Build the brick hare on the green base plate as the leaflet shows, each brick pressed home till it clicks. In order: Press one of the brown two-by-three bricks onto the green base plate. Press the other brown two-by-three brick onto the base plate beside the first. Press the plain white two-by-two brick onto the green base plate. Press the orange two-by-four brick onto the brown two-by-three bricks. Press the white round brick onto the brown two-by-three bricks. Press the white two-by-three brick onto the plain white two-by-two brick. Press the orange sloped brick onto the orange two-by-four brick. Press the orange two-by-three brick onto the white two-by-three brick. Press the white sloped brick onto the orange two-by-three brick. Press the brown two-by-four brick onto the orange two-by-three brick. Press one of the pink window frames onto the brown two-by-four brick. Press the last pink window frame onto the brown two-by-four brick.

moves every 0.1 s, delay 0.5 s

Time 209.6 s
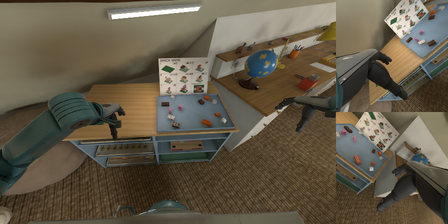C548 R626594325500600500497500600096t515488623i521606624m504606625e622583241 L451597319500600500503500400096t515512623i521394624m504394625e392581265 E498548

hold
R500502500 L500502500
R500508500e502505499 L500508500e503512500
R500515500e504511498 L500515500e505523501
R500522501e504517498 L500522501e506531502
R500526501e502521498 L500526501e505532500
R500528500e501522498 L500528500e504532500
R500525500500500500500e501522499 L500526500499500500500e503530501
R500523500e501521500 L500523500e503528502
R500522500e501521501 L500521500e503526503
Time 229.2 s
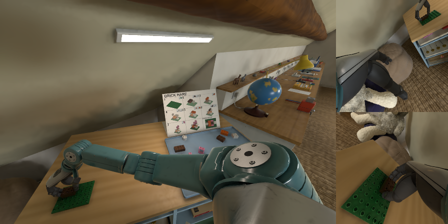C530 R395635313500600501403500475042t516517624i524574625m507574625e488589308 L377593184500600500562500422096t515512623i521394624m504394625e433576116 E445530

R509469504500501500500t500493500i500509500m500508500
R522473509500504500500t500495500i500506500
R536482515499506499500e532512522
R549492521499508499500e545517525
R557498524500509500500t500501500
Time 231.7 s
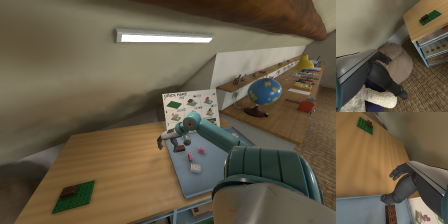C530 R505621359499600500407499536061t515509624i524585625m507585625e585591313 L377593184500600500562500422096t515512623i521394624m504394625e433576116 E445530

R561501526500510499500
R561501526500510499500
R561501525500510499500
R561501525500510500500
R560501525501511499500
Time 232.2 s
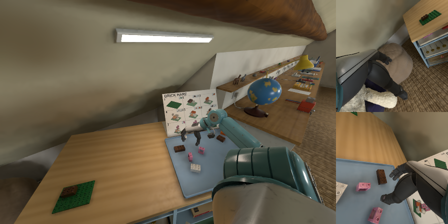C530 R537621372500600500415500552061t515509624i524585625m507585625e593590302 L377593184500600500562500422096t515512623i521394624m504394625e433576116 E445530

R557502525501510499500
R547506520500508499500
R535510515500506499500
R519512508
R507510504
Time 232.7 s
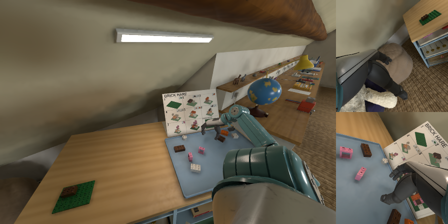C530 R569621386499600499425500566061t515509624i524585625m507585625e595586303 L377593184500600500562500422096t515512623i521394624m504394625e433576116 E445530

R501506501
hold
hold
hold
R501507500500501500500t500502500i500499500m500499500
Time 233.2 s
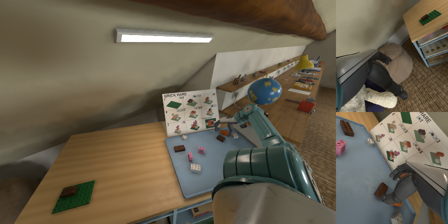C530 R590624395499600500434500575061t515509624i524585625m507585625e594581310 L377593184500600500562500422096t515512623i521394624m504394625e433576116 E445530

R502514501t500508500i500497500m500496499
R501518501t500502500i500499500m500499500
R500517501t500508500i500496500m500496500
R500514500t500498500i500499500m500500501
R500510499
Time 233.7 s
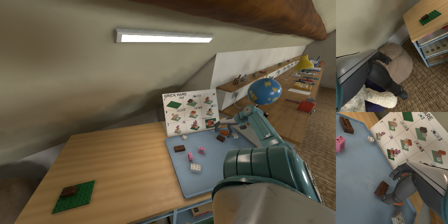C530 R590626395500600500434500575061t515509624i524585625m507585625e594582310 L377593184500600500562500422096t515512623i521394624m504394625e433576116 E445530

R500505500m500501500
hold
hold
R500500500
hold
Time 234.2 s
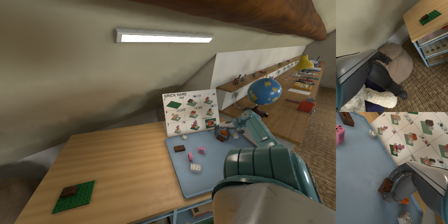C530 R591634395500600500435500576052t515514624i524581625m507582626e592584311 L377593184500600500562500422096t515512623i521394624m504394625e433576116 E445530

Rt500505500i500495500m500495500
hold
Rt500505500i500495500m500495500
Rt500504500i500495500m500495500
Rt500504500i500495500m500495500
Rt500501500i500499500m500499500
Rt501513498i499495499m500495498
Rt502526494i499489497m499489496
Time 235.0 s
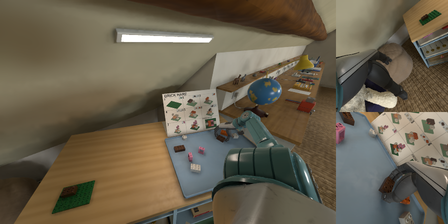C530 R591635395500600500435500576048t515515624i524578625m507578625e592584311 L377593184500600500563500422096t515512623i521394624m504394625e433576116 E445530

Rt503535490i498484496m499485495
Rt502533490
Rt502534490i499482496m500483495
hold
hold
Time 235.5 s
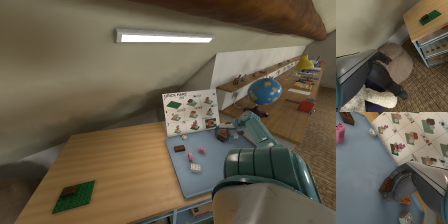C530 R591635395500600500435500576043t516517624i524575625m507575625e592584311 L377593184500600500563500422096t515512623i521394624m504394625e433576116 E445530

hold
R500493500
R500485500
R498474499
R493467497500499500500
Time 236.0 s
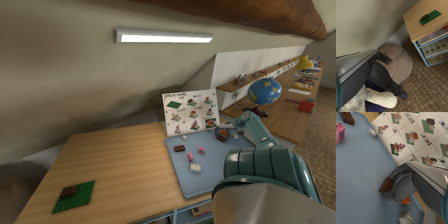C530 R591635395500600500435500576041t515518624i524574625m507575625e592584311 L377593184500600500563500422096t515512623i521394624m504394625e433576116 E445530

R481470491500496500500
R467480484500494500500
R453490478500492500500t504534490
R444497474499491501500
R440501472499490501500
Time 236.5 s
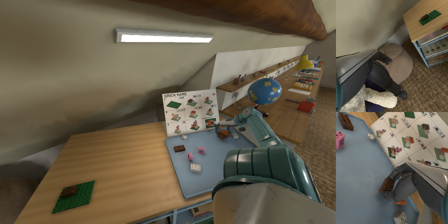C530 R590627395500600500435500576041t515518624i524574625m507575625e593583310 L377593184500600500563500422096t515512623i521394624m504394625e433576116 E445530

R438502472499489501500e498510489
R438501472500489501500e498507494
R438501472500489501500
R438501472500490501500
R438501472499490501500
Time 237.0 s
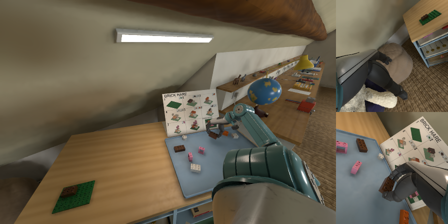C530 R569620385501600500426500567041t515518624i524574625m507575625e595586303 L377593184500600500563500422096t515512623i521394624m504394625e433576116 E445530

R439501472499489501500
R439501472500489500500
R439501472500490501500t505534490
R439500472500490501500
R439500472499489501500
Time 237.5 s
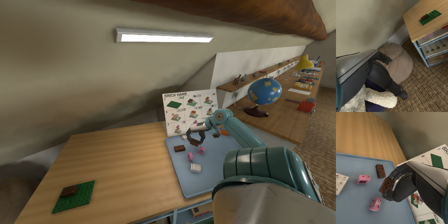C530 R537620370500600500415500552041t515518624i524574625m507575625e594590300 L377593184500600500563500422096t515512623i521394624m504394625e433576116 E445530

R439500472499489501500e471501531
R439501473500490501500e465503530
R438501473500490501500e458506528
R438501472500490501500e450511523
R439500472500489500500e443515516
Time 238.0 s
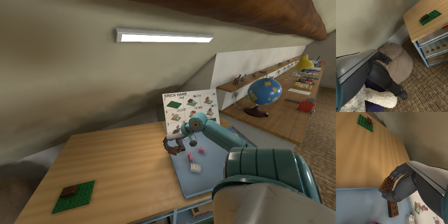C530 R505620355501600500406501535041t517518624i524574625m507574625e587591310 L377593184500600500563500422096t515512623i521394624m504394625e433576116 E445530

R438500472500489500500e439517508
R438500473500490501500e437515503
R438501472500490501500e437512498
R439501472500489501500e438508494
R439500472500489501500
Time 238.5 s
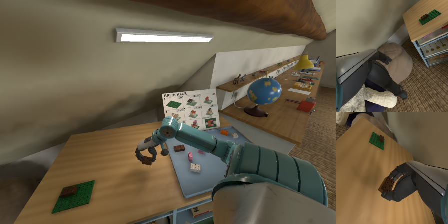C530 R474621340501600500402501517041t517518624i524574625m507574625e568593324 L377593184500600500563500422096t515512623i521394624m504394625e433575116 E445530

R439501472500490501500t502535489
R439501472499490500500
R439501472499490500500
R440501473500490501500
R443502474500491501500
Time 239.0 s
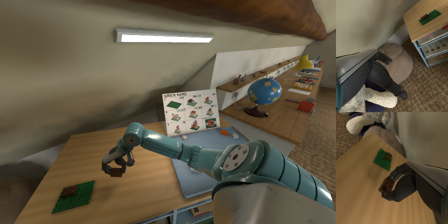C530 R442622326501600500400501498041t517518624i524574625m507574625e535600326 L377593184500600500563500422096t515512623i521394624m504394625e433576116 E445530

R453507478500492501500
R466511484500494501500
R482513492
R493511498
R499507500
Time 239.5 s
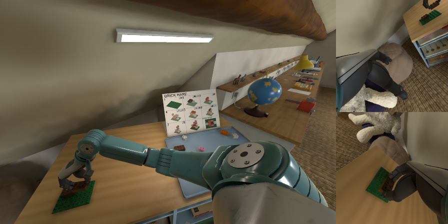C530 R410622311501600499402501480041t517518624i524574625m507574625e504595318 L377593184500600500563500422096t515512623i521394624m504394625e433576116 E445530

R500503500
hold
hold
hold
R500507501500499500500
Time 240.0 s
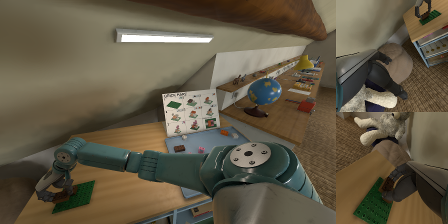C530 R398627305501600500404501473041t517518624i524574625m507574625e490590311 L377593184500600500562500422096t515512623i521394624m504394625e433576116 E445530

R500513501501499500500
R500514501
R500511501
R500508501
R499506500
R499504500
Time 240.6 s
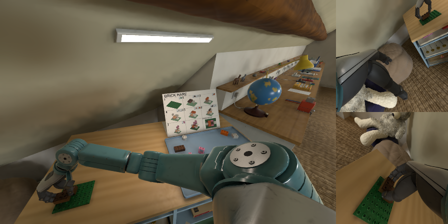C530 R398629306501600500404501472041t517518624i524574625m507574625e490590310 L377593184500600500563500422096t515512623i521394624m504394625e433576116 E445530

R500503500
hold
hold
hold
hold
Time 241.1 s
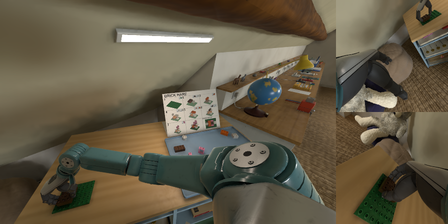C530 R397634306501600500404501472041t517518624i524574625m507574625e490591309 L377593184500600500563500422096t515512623i521394624m504394625e433576116 E445530

hold
R500503501
R500505501
R500508500t501534489m499484495
R500512500
R501515500
R501516501
R501515501
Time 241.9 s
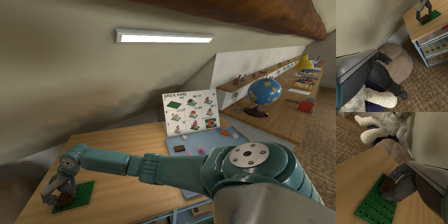C530 R397634306500600500404500472041t517518624i525574625m507574625e490591309 L377593184500600500562500422096t515512623i521394624m504394625e433576116 E445530

R501514501
R501510501
R502507501
R502504501
R501502501
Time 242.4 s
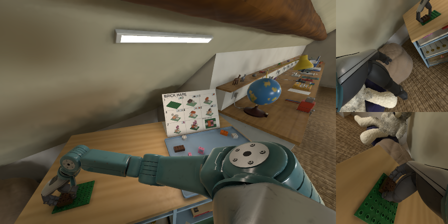C530 R396635306500600500404500473041t516517624i524573625m507573625e490592309 L376593185500600500562500422096t515512623i521394624m504394625e433576116 E445530

hold
hold
R501502501t501518497i499492499m499492498
R501501501t501500500i500499500m500499500
Rt500499500i500501500m500501500
R500498500t500499500i500502500m500501500
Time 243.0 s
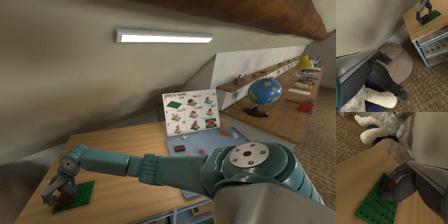C530 R397635306501600500404501473041t516517624i524573625m507573625e490592309 L377593184500600500563500422096t515512623i521394624m504394625e433576116 E445530

R500487500t500499500i500502500m500502500
R500475500t500498500i500502500m500503500
R500467500t500493500i500508500m500508500
R500468500t499495500i500507500
R500479500t499497500
Rt499500500i499501500
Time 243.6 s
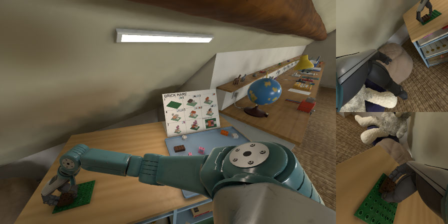C530 R398634306501600500404501472046t516514624i524576625m507575625e491592309 L377593184500600500563500422096t515512623i521394624m504394625e433576116 E445530

Rt500501500m499500500
Rt500501500
hold
R504500503t500506500i500495500m500495500
R511500507500502500500
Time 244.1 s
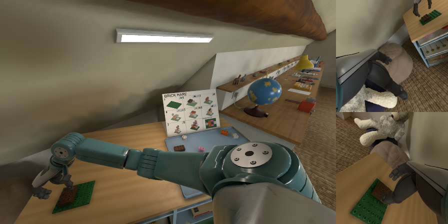C530 R398621306501600500404501472059t515509624i524583625m507583625e489588312 L377593184500600500562500422096t515512623i521394624m504394625e433576116 E445530

R524500515500506500500t500505500i500495500m500495500
R538500522500510500500t500507500i500497500
R549501529500512500500t500501500i500499500
R554501532500513500500t500505500i500497500m500497500
R555501533500514500500t500498500i500501500m501500500
R556500533499515499500i500501500m500501500
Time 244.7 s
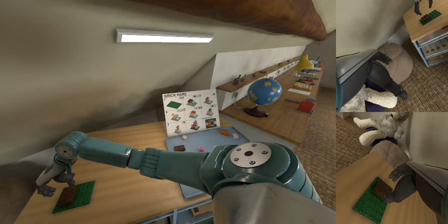C530 R401621308501600500403501474050t515514624i524579625m506579625e491589313 L377593184500600500562500422096t515512623i521394624m504394625e433576116 E445530

R557500533499514499500m500501500
R557500532500514499500
R557501532500514499500
R557501531500514500500
R557501531500514500500
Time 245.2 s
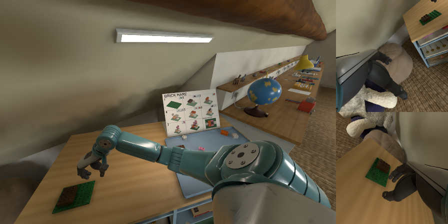C530 R427621324500600501400500497043t516518624i524576625m507576625e515598322 L377593184500600500562500422096t515512623i521394624m504394625e433576116 E445530

R557500531500514499500
R557500530500514499500e553487494
R558500529500514499500e551488489
R558501528500514500500e547489484
R559501528500515500500e542491479
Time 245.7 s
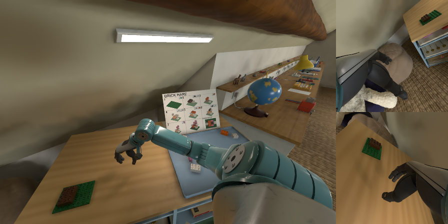C530 R456621340500600500403500523046t515516624i524577625m506577625e544598327 L377593184500600500562500422096t515512623i521394624m504394625e433576116 E445530

R559501528500515499500e536495475
R560500527500514499500e529499473
R560501526500514499500
R561501526500515499500
R561501525500515499500
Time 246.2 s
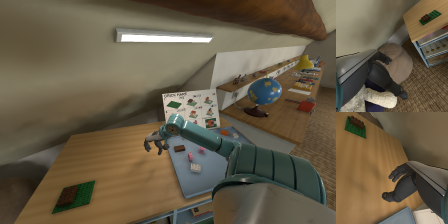C530 R486621355499600500411500547046t515516624i524577625m506577625e572592323 L377593184500600500562500422096t515512623i521394624m504394625e433576116 E445530

R561501524500515499500
R562501524500515499500
R562501523500514500500
R561501522500514500500
R561501521500514499500
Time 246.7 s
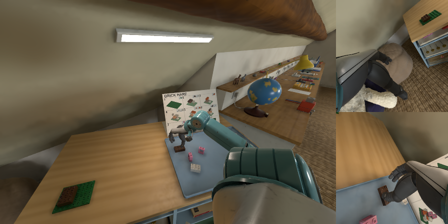C530 R518621369500600500426500568046t515516624i524577625m506577625e587591309 L377593184500600500562500422096t515512623i521394624m504394625e433576116 E445530

R562501521500515499500
R562501520500515499500
R562501520500514499500
R562501519500514499500
R562500519501514500500
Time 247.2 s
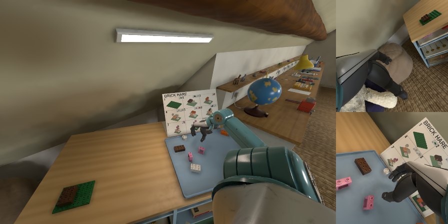C530 R553621383499600500448500586046t515516624i524577625m506577625e594590299 L377593184500600500562500422096t515512623i521394624m504394625e433576116 E445530

R562500519501514499500
R562500519500514499500
R561501518500514499500
R553504516500513499500
R541509513500510499500
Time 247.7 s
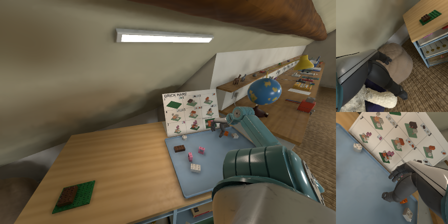C530 R582621392499600499469500595046t515516624i524577625m506577625e596588300 L377593184500600500562500422096t515512623i521394624m504394625e433576116 E445530

R527511509500506499500
R513511504501503499500
R504508502
hold
hold
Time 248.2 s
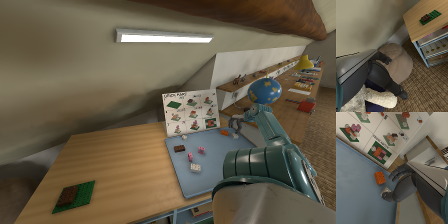C530 R612622401499600499493501600046t515516624i524577625m506577625e596581308 L377593184500600500562500422096t515512623i521394624m504394625e433576116 E445530

R499500500
hold
hold
hold
R500507499t500501500
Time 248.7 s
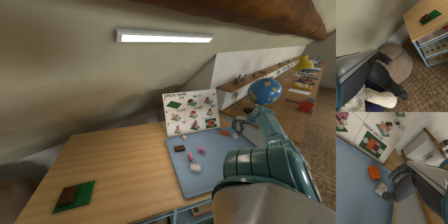C530 R617626402500600500497500600046t515516624i524577625m506577625e594579312 L377593184500600500563500422096t515512623i521394624m504394625e433576116 E445530

R499514498t500507500i500497500m500497500
R499518498t500502500i500498500m500498500
R500517500t500506500i500497500m500497500
R500514500t501513498i500493499m500493499
R500509500t500502500i500499500m500499500
R500505500t499496500
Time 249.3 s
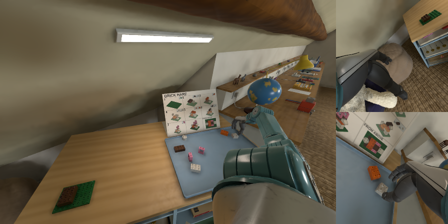C530 R617627402500600500497500600046t515516624i524577625m506577625e594579312 L377593184500600500562500422096t515512623i521394624m504394625e433576116 E445530

Rt499492501m500503501
Rm500502500
Rm500501500
hold
Rt500506500i500495500m500495500
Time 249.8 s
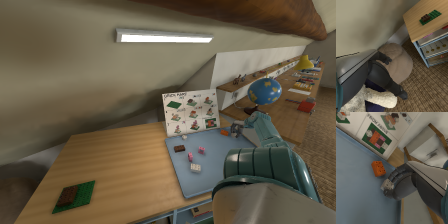C530 R617634402500600500497500600030t516527624i524572625m506571625e592582312 L377593184500600500562500422096t515512623i521394624m504394625e433576116 E445530

hold
Ri500495500m500495500
Rt500505500i500495500m500495500
Rt500499500i500495500m500495500
Rt501505499i500498499m500498499
Rt502519495i499493498m500493497
